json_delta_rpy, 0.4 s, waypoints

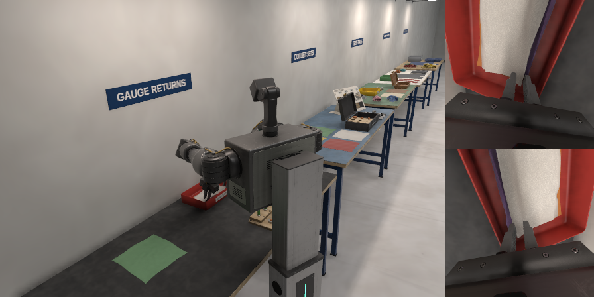R 662 -141 49, 26 11 -96, 89 37 29, 16. L 590 40 49, 27 11 -96, -89 -36 -29, 16. Base. Camera -947 830 985, 81 -48 -34, -53 -85 -5

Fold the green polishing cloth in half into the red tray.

{"right": {"position": {"x": -18.3, "y": -2.3, "z": 55.9}, "rotation": {"roll": -1.9, "pitch": 4.8, "yaw": -1.6}}, "left": {"position": {"x": -13.7, "y": 0.0, "z": 55.2}, "rotation": {"roll": -1.6, "pitch": 4.3, "yaw": -1.6}}}
